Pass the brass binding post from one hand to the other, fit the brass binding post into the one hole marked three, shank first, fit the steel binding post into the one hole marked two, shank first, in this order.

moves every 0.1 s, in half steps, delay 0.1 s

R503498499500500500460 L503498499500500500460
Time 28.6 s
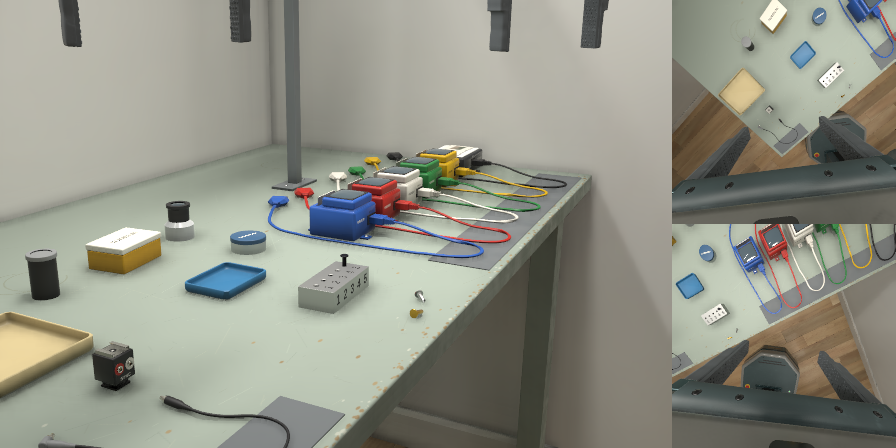C517 R560511478500600500590500544128e644456480 L461506410500600500590500544128e453453326

R486516482500512500460 L517520502507494495460
R463544458500530500460 L538554509517484484460
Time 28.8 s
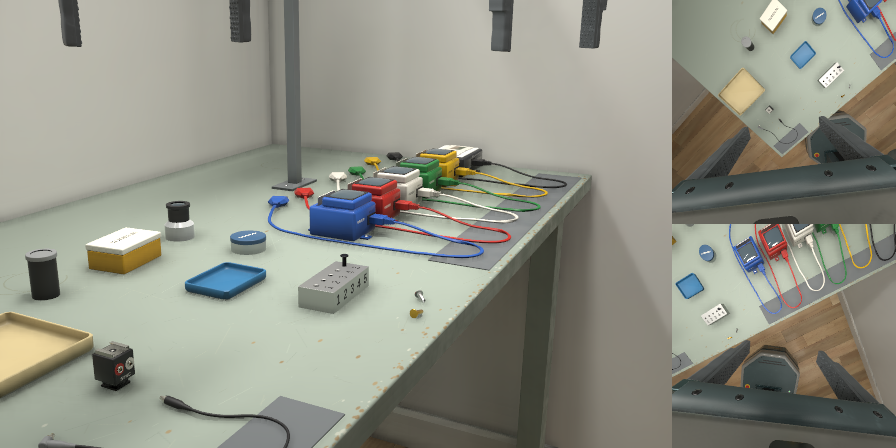C517 R559511477500600500591500542092e643456480 L461506410501600501590499545098e453453325

R440570435500544500460 L556584514527476477460
R429582426500552500460 L563598517531472473460
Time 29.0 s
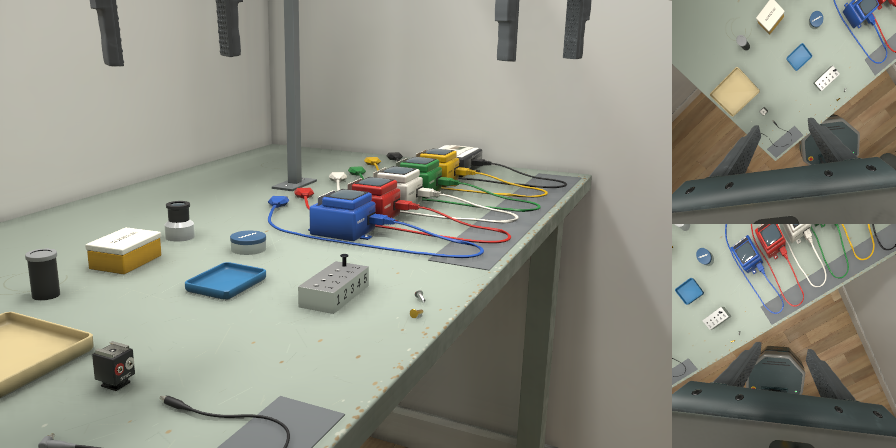C517 R554517472500600500595500531054e638458479 L465513411507599508586490550059e451458322

R427584425500554500461 L566600519534470472460
R428584423499554502500e417528482 L568598520535470473469e489574435
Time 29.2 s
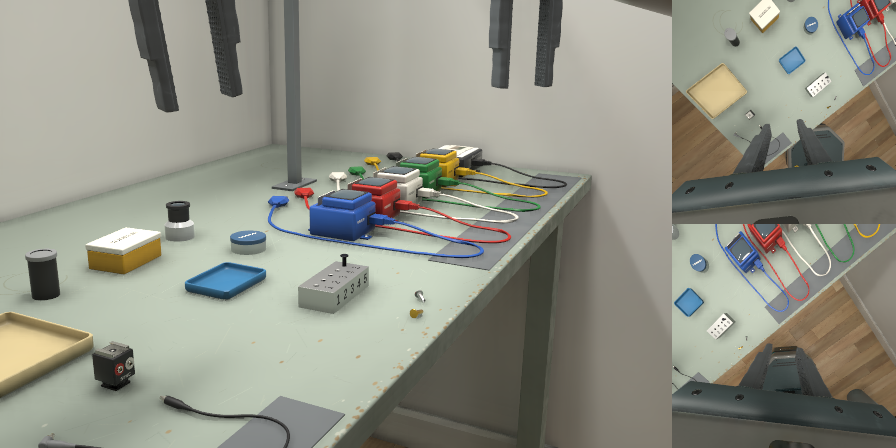C517 R547525466501600500599499515015e631461478 L471523413513597518580479556019e450465317

R429586426501554503500 L567598521537470474500e495572433
R431586427501554503500 L566598521538470476500
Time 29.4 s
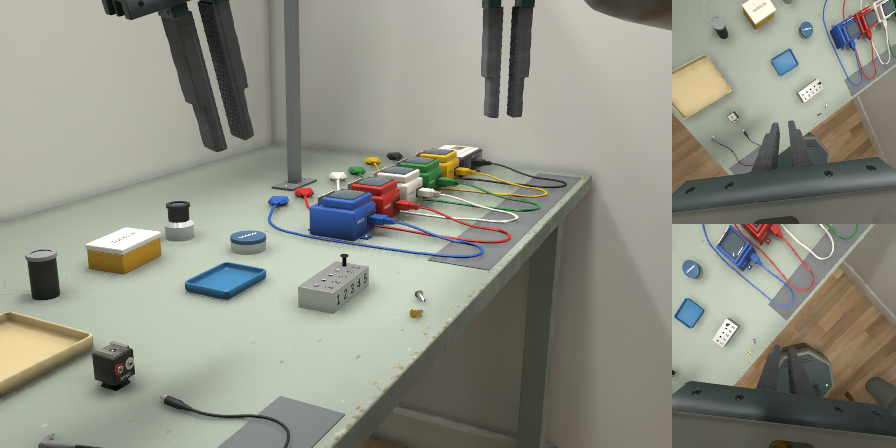C517 R541532459501600500600499499015e624463476 L476531415518594530573467560017e449471311

R436592431501556503500 L564598520540470477500
R440598435499556502500 L562596519539470479500
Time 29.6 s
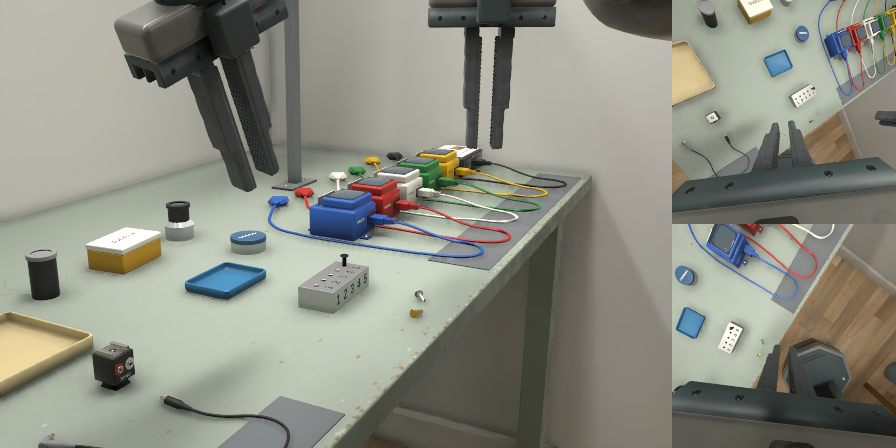C517 R535540453501600500598500482015e617466474 L481540417521588542565456562017e449478305

R446604443499554502500 L551574514533478483500
R450610447500554500500 L534540508
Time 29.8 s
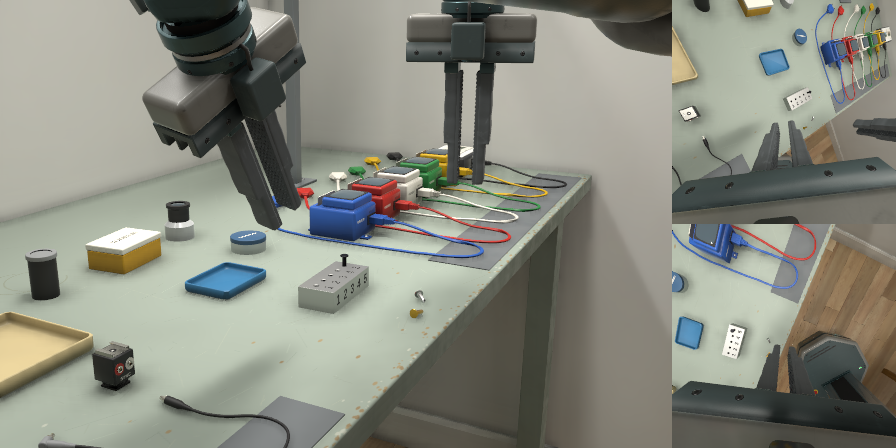C517 R530550448501600500594499466015e611471472 L486548418522582552557446562017e450483301

R456608454500550500500e438558472 L516512503509496495500
R462600459501546503500
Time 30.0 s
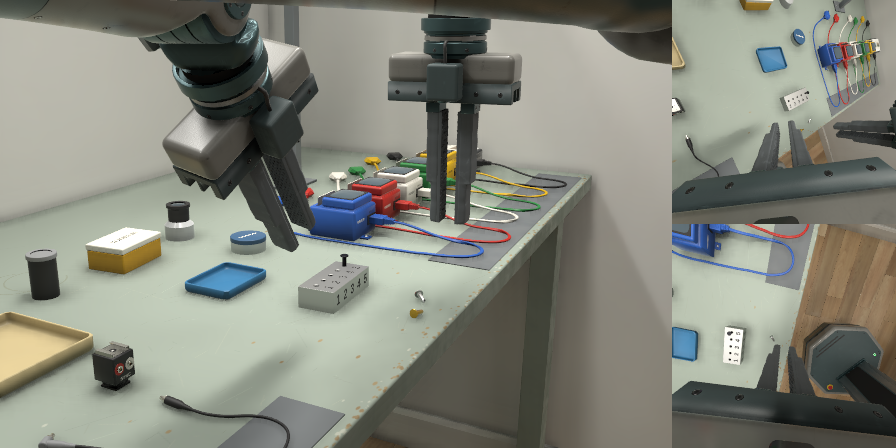C517 R526559443501600500587499451015e605476469 L488550419523580556555442561017e450484300

R471584468501536503500
R480566477501526503500 L503498499
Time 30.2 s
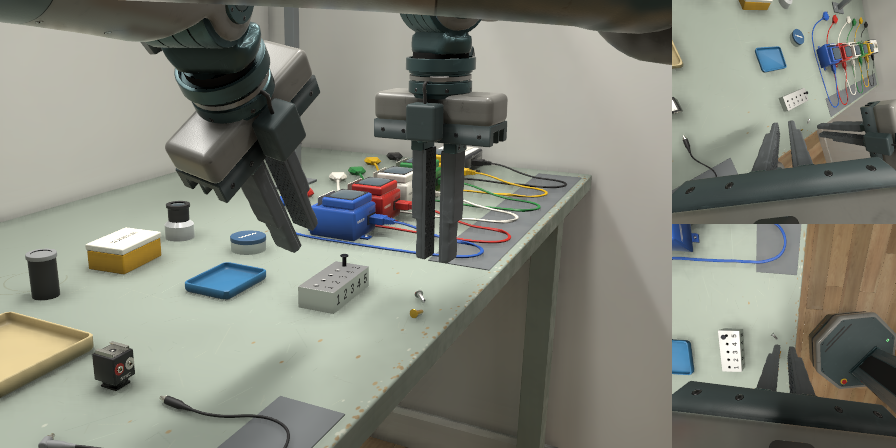C517 R523568440501600500581499441015e601481467 L488550419523580556554442561017e450484300

R489542486501516503500
hold
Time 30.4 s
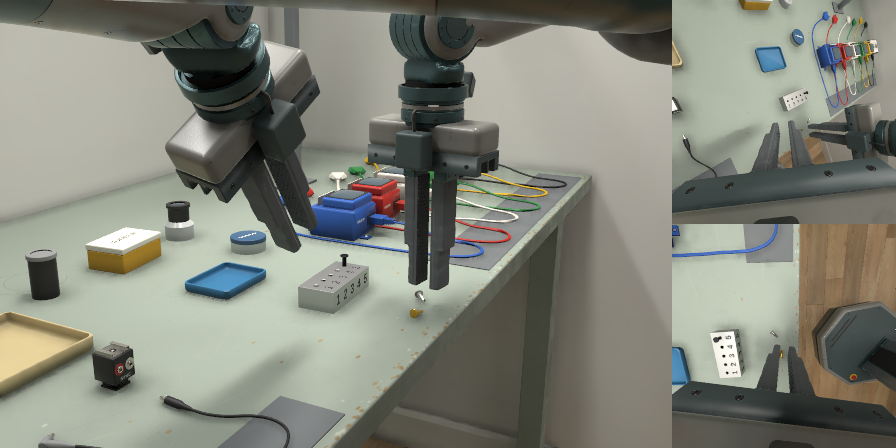C517 R521573439500600500577500436015e599484466 L488550419523580556554442561017e450484300

hold
R503498499500500500500
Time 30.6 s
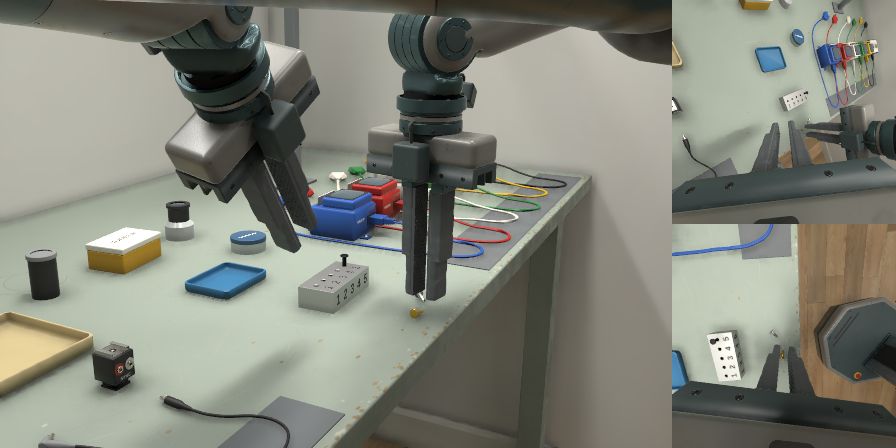C517 R521573439500600500576500435015e599484466 L488550419523580556554442561017e450484300

hold
hold
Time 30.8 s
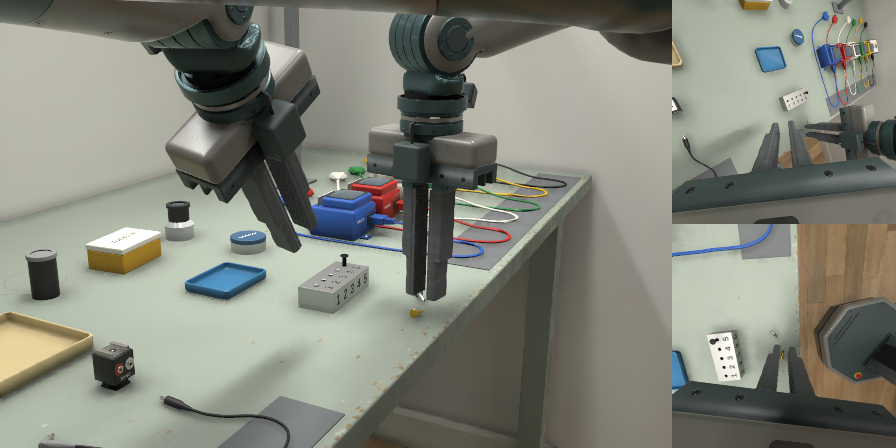C517 R521573439500600500576500435015e599484466 L488550419523580556554442561017e450484300

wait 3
R505496498 L505496498
hold
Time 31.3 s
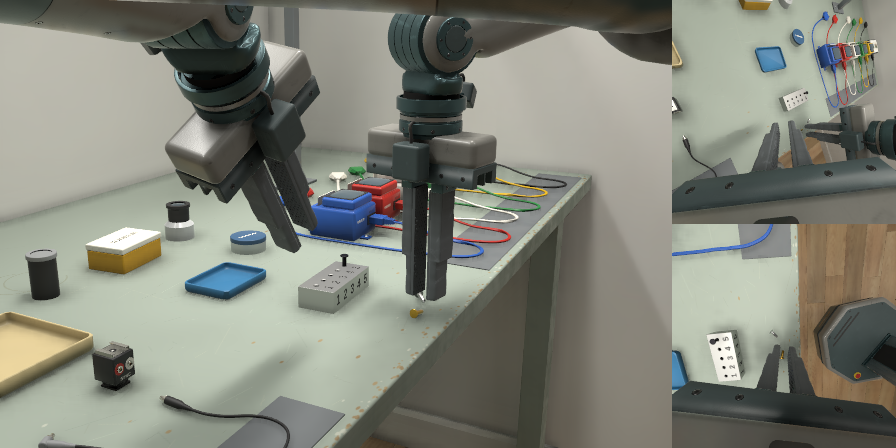C517 R521573439500600500576500435015e599484466 L488550419523580556554442561017e450484300

hold
L503496499
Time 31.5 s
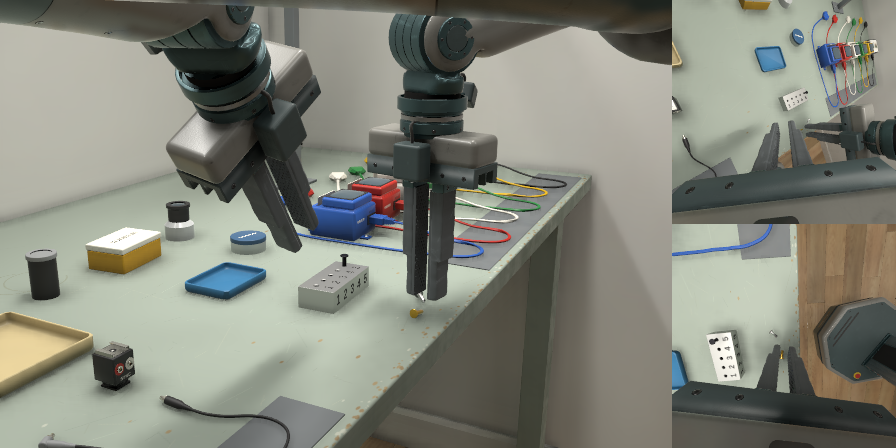C517 R521573439500600500576500435015e599484466 L488550418523580556554442561017e450484300

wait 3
R501498498500498500500
R498498499
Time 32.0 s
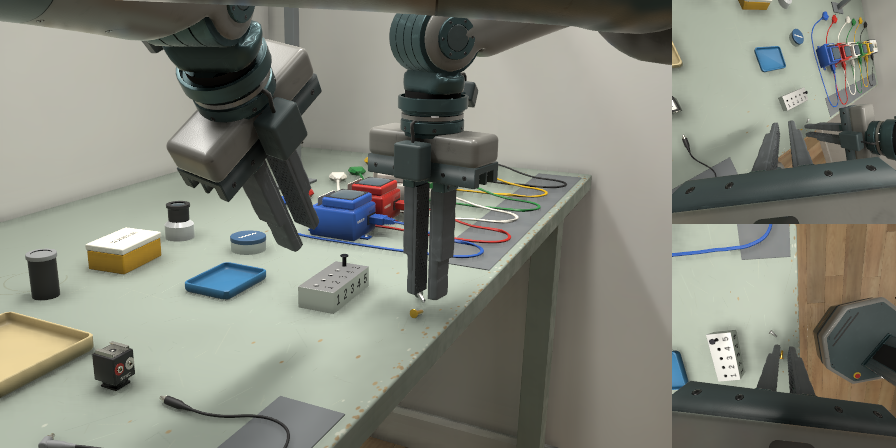C517 R521573439500600500576500435015e599484466 L488550418523580556554442561017e450484300

R498502499
R500506500499498502500
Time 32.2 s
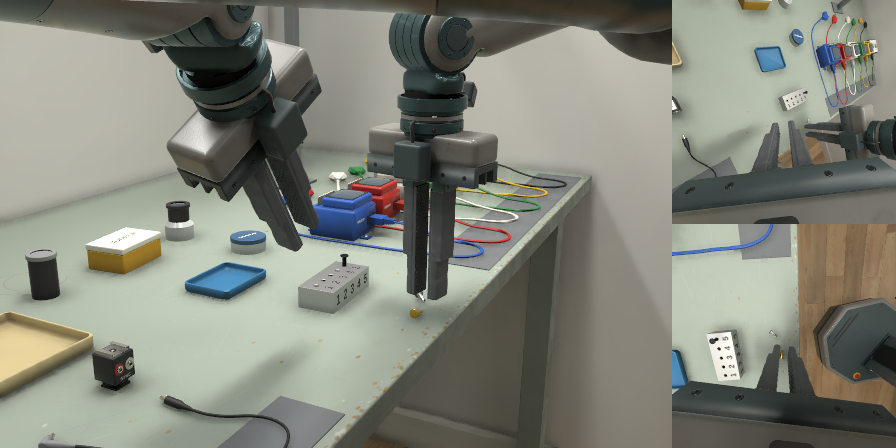C517 R521573439500600500577500436015e599484466 L488550418523580556554442561017e450484300

R503508499
R503510499
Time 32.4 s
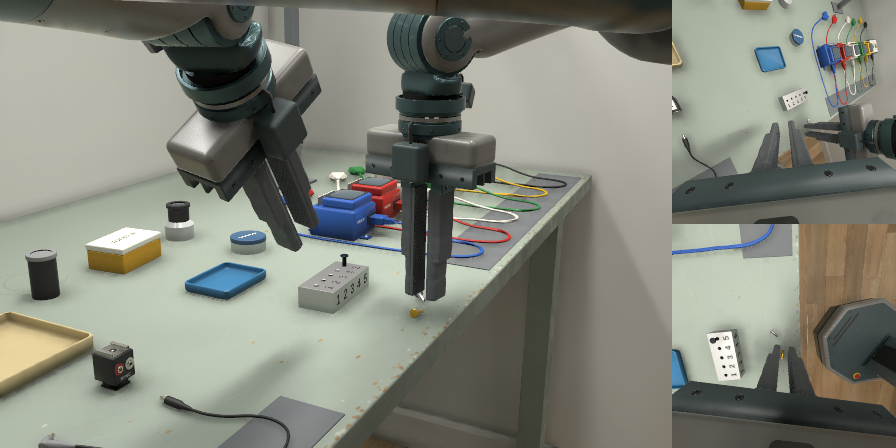C517 R521574439500600500577500436015e599485466 L488550418523580556554442561017e450484300

R503510499
R503512499
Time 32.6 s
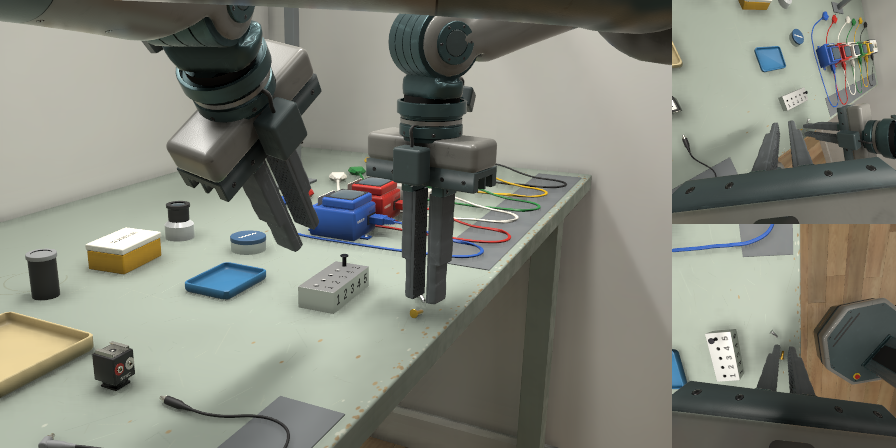C517 R521575439500600500577500436015e599486466 L488550418523580556554442561017e450484300

R502510501
R502510501
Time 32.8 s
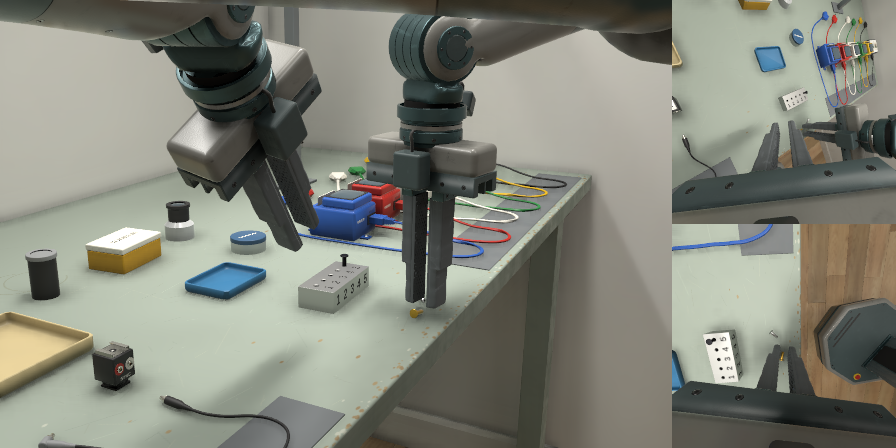C517 R521576439500600500577500436015e599486466 L488550418523580556554442561017e450484300

R502508501
R503508499
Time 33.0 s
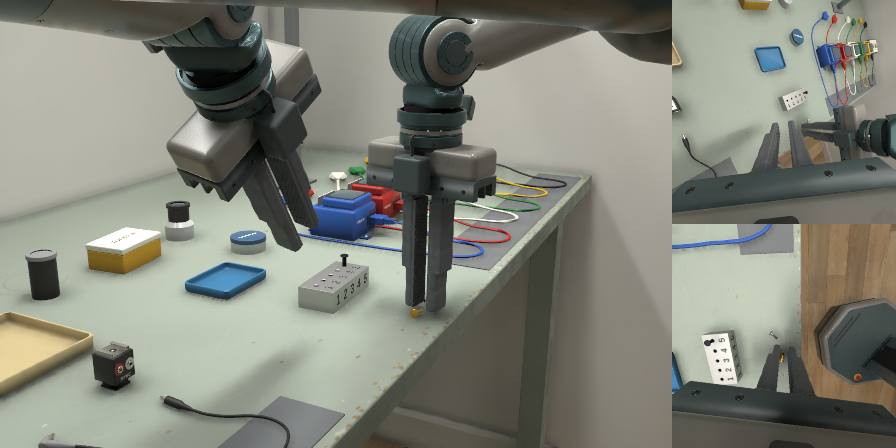C517 R521577439500600500577500436015e599487466 L488550418523580556554442561017e450484300

R503508499
R502508501
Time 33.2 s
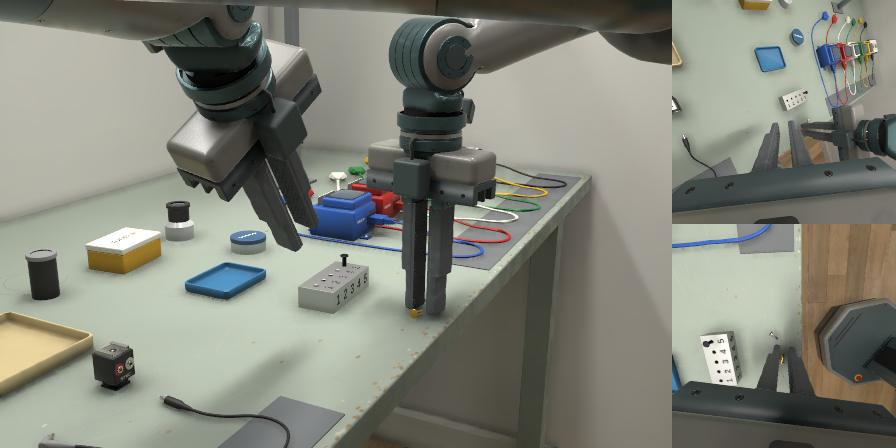C517 R521578439500600500577500436015e599488466 L488550418523580556554442561017e450484300

R504506502
R503498499
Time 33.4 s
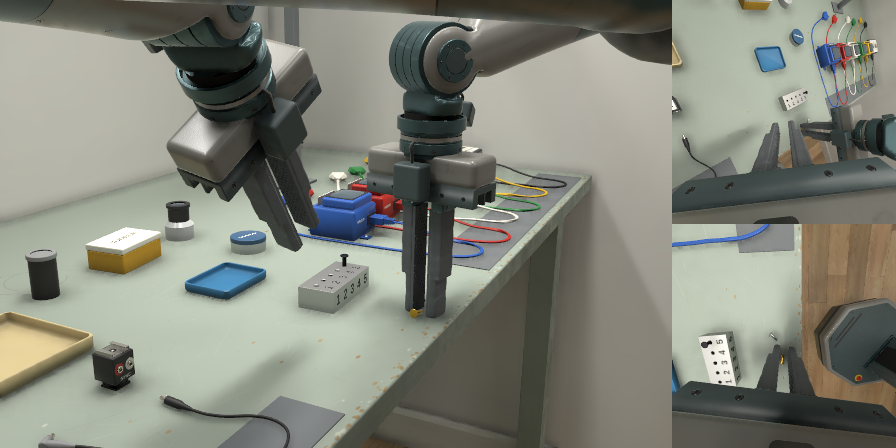C517 R521578439500600500577500436015e599488466 L488550418523580556554442561017e450484300

hold
hold
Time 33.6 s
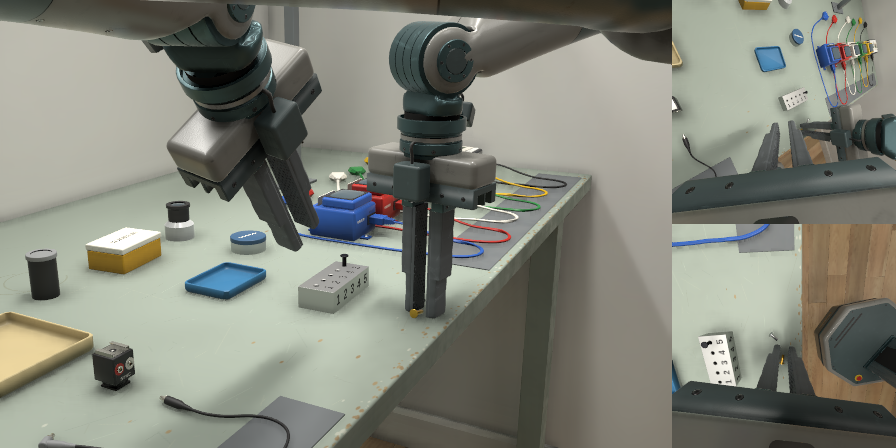C517 R521578439500600500577500436015e599488466 L488550418523580556554442561017e450484300

hold
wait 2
R503500499
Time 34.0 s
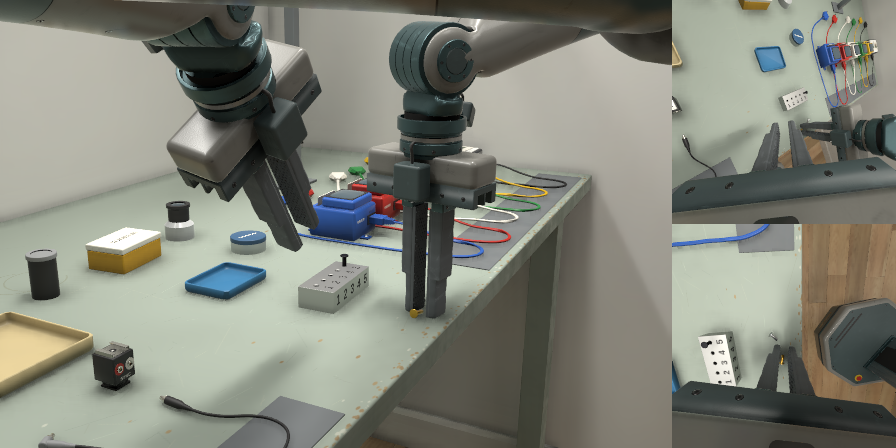C517 R521578439500600500577500437015e599488466 L488550418523580556554442561017e450484300

R503500499500500500485
hold
hold
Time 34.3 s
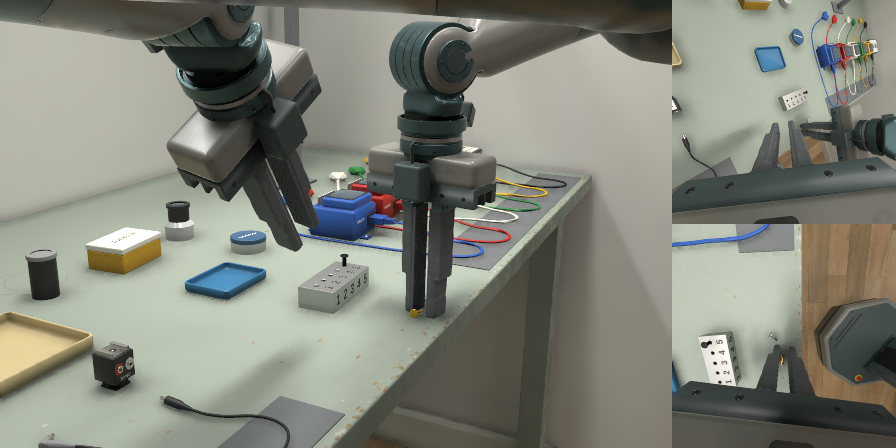C517 R521578439500600500577500436003e599488466 L488550418523580556554442561017e450484300

hold
hold
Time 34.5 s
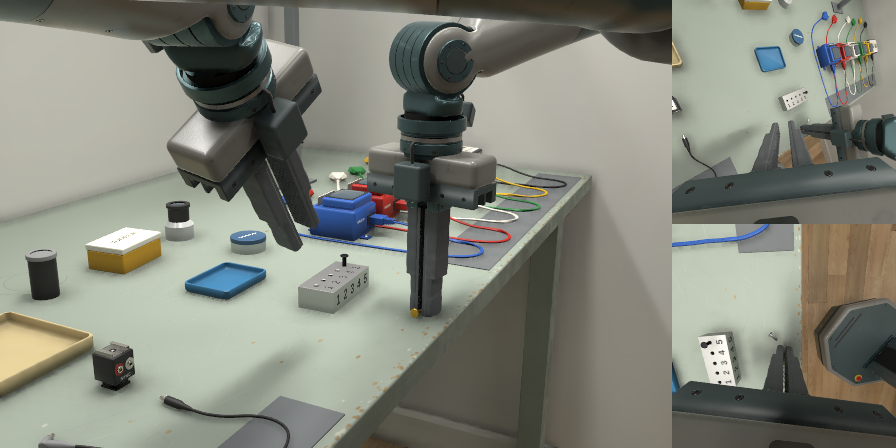C517 R521578439500600500577500436004e599488466 L488550418523580556554442561017e450484300

hold
R500486500496500503500
R498470499493500505500
R496460500489502510500
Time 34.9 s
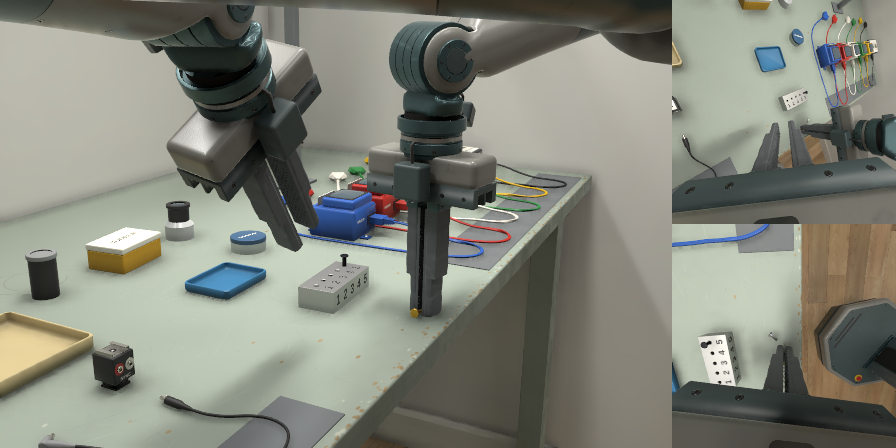C517 R521578439499600499577500436004e600488467 L488550418523580556554442561017e450484300

R493458501481502515500
R488464501474502521500 L507496503
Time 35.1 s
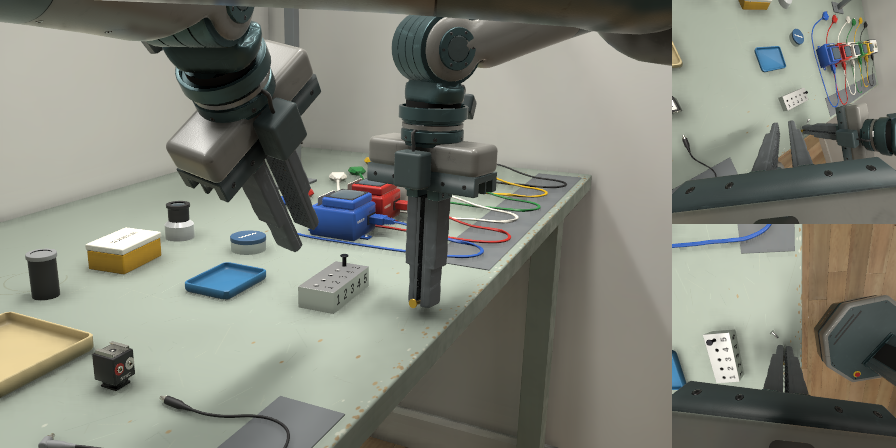C517 R520574439496600495577500436004e603487469 L488550418523580556554442561017e450484300

R487468500470502525500 L513496511
R485472499468502529500 L524496525
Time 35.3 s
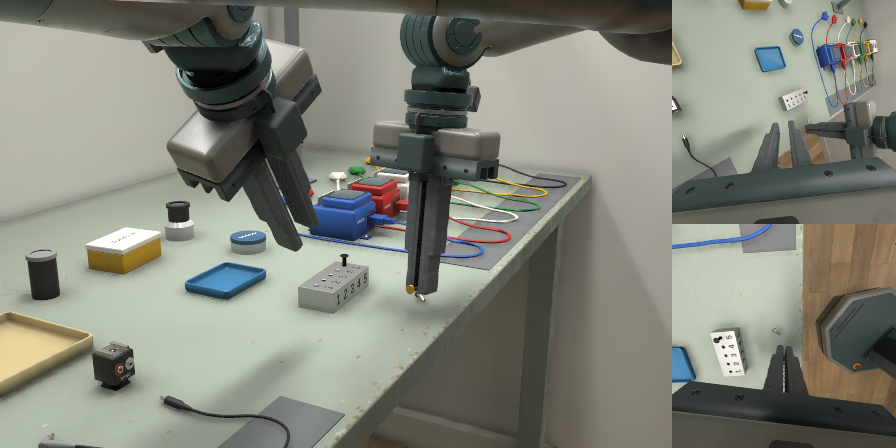C517 R519571439490599487577500436004e608490472 L488550419523580556554442561017e450484301

R485470499466502530500 L535496537
R484472501466502530500 L547494549503500499500
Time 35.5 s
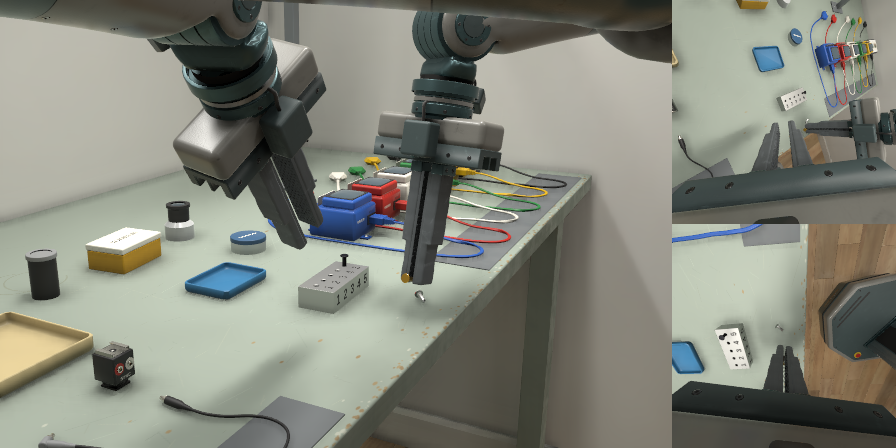C517 R518569439481596478576500435004e614494475 L490549421523580556555442561017e449482305

R483472503466502530500 L556494558
R481476507467504531500e552560516 L560498560
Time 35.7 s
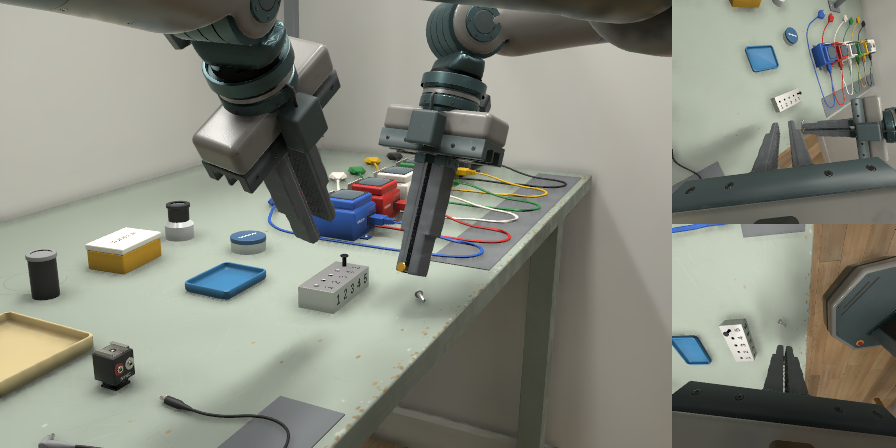C517 R516566439473591468576500435004e619499477 L494549426523579556554442560017e448480312

R480480508468504529500 L556502558503500499500e495474593
R482484509469504527500 L547510549
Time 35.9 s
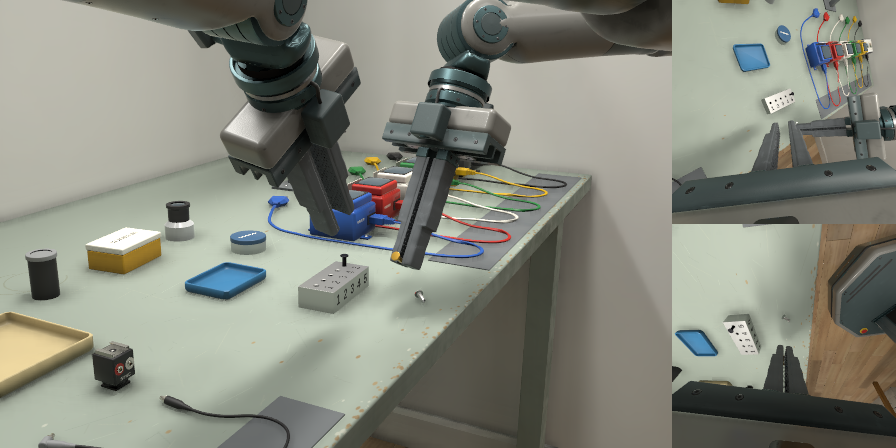C517 R514565440465585460575500434004e623503479 L499549431523579557554441560017e447478320

R485486508473502523500 L539516539
R489490508481502517500 L527520526
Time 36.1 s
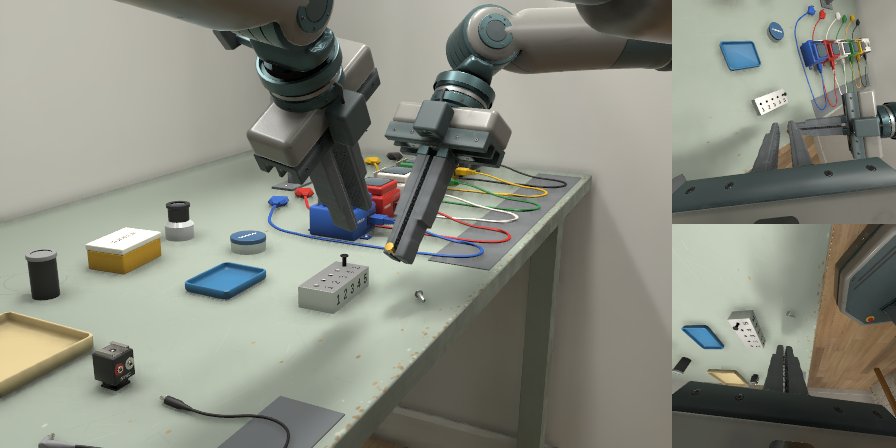C517 R512563441458578453575500433004e626509479 L503550436523579557554441560017e447477326

R492490503488500512500 L520518519
L511512510
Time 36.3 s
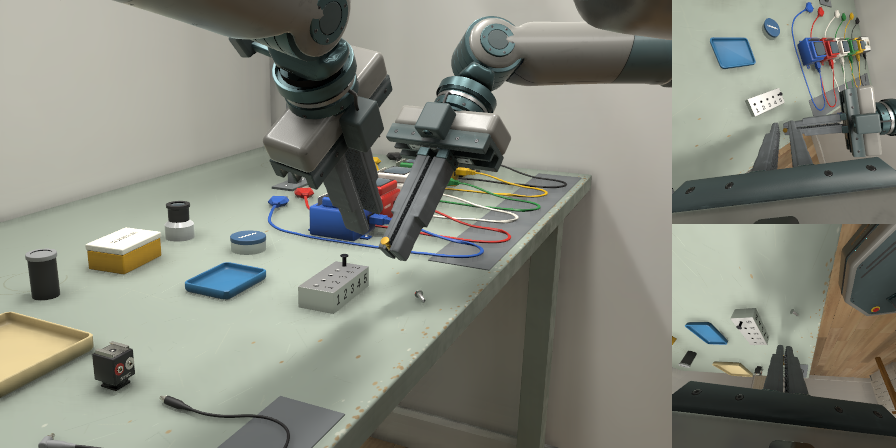C517 R511563442454573449574500433004e627512479 L505552438523579557554441560017e447477330

R500496500498500504500
hold
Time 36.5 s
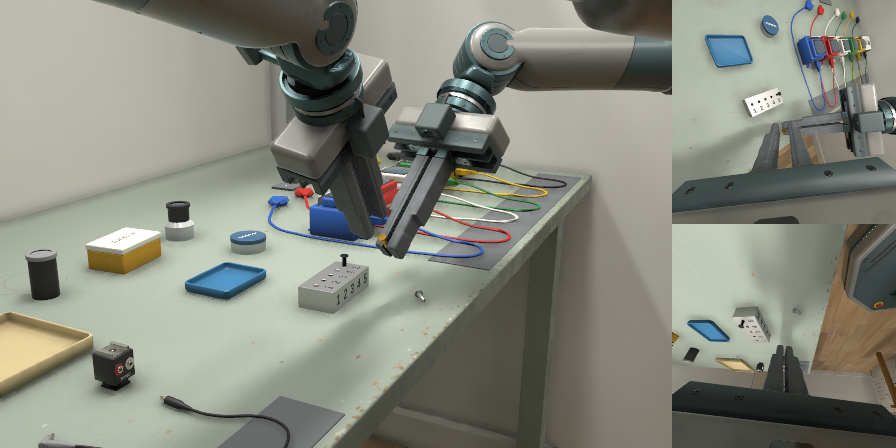C517 R511562442453571447575500433004e628513478 L506554439523579557554441560017e447478331

R503498499
hold
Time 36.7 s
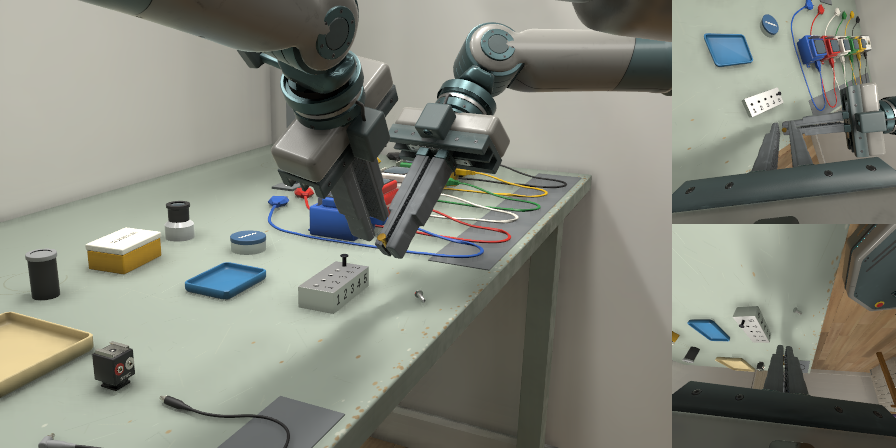C517 R511562442453571448574500433004e628513478 L506554439523579557554440560017e447478331

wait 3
L501498498
hold
hold
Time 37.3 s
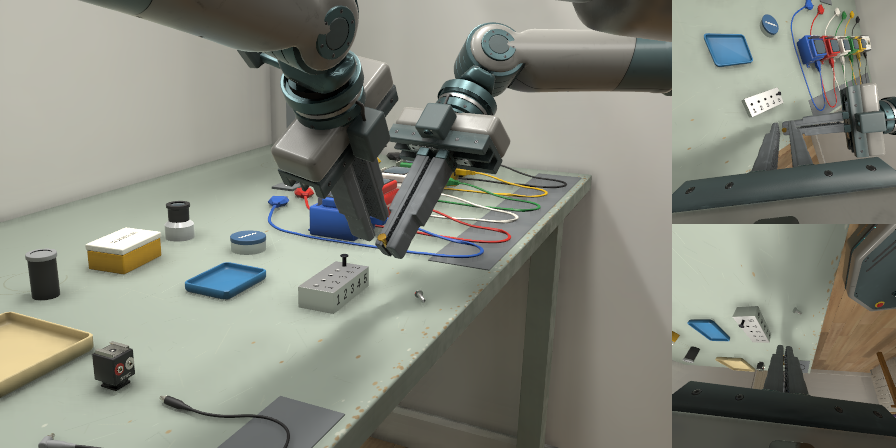C517 R511562442453571448574500433004e628513478 L506554439523579557554440560017e447478331

hold
L505504503
L508510506501500498500
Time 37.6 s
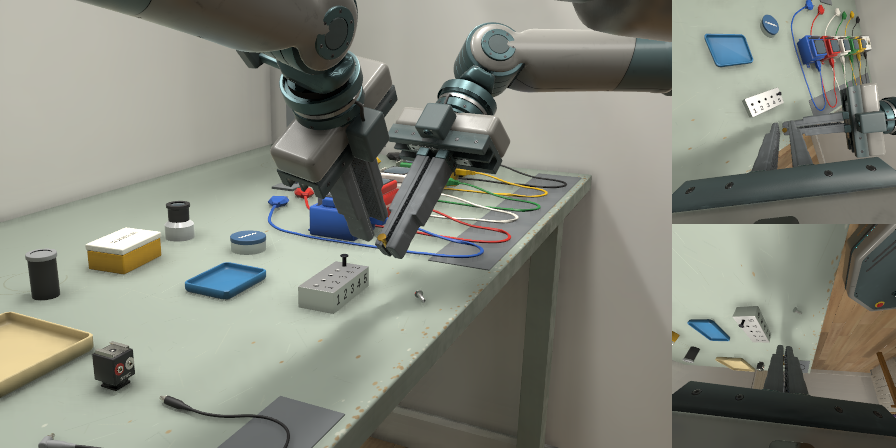C517 R511562442453571448574500433004e628513478 L506554439523579557554440560017e447478331

L509514509
L509514509
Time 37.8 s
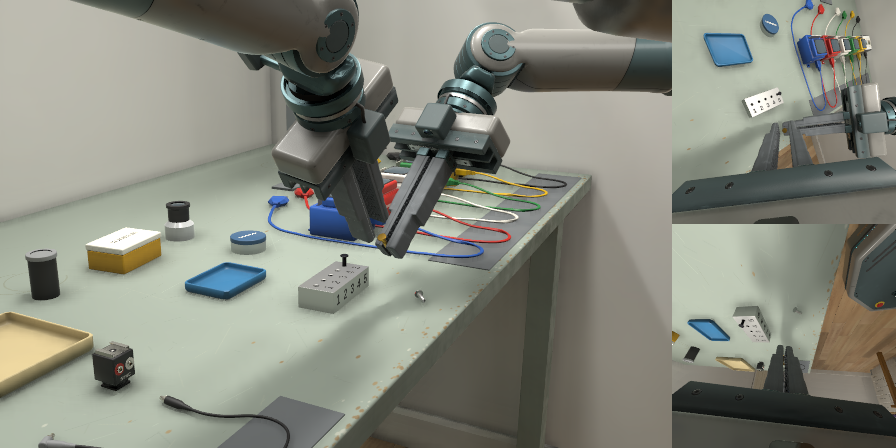C517 R511562442453571448574500433004e628513478 L506555439524578557554440560017e447479332

L508512506
L509508504
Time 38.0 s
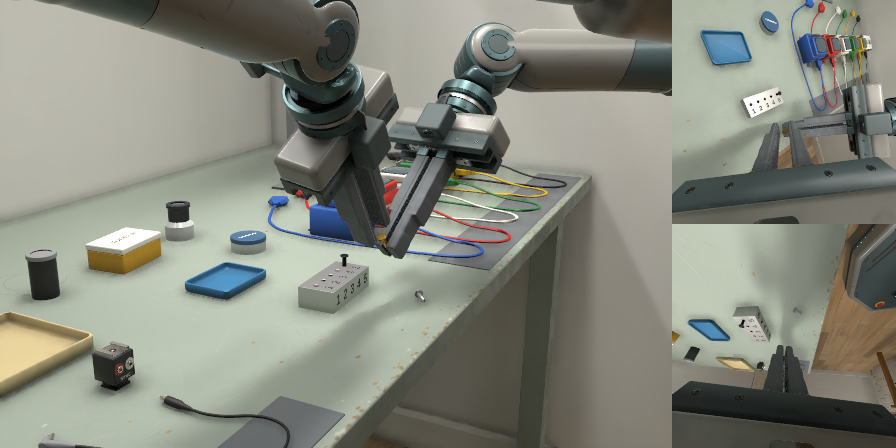C517 R511562442453571448574500433004e628513478 L507556440524578558553440559017e447479333

L505504503
hold
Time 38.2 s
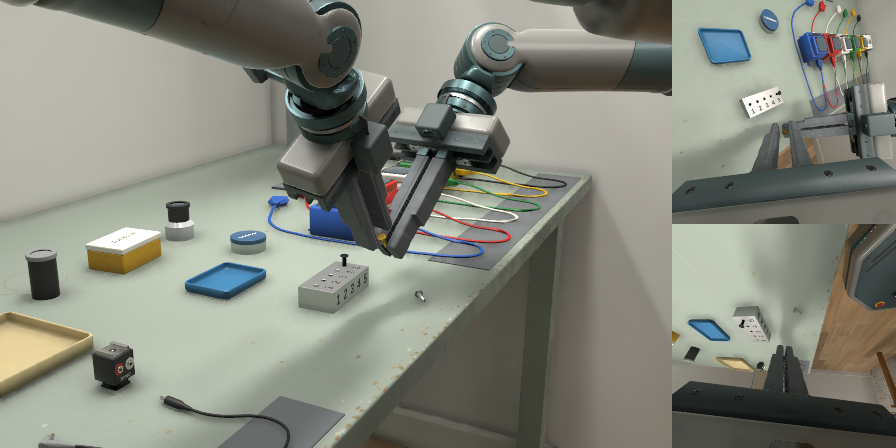C517 R511562442453571448574500433004e628513478 L507557441524578558553440559017e447479334

hold
L503498499500500500483
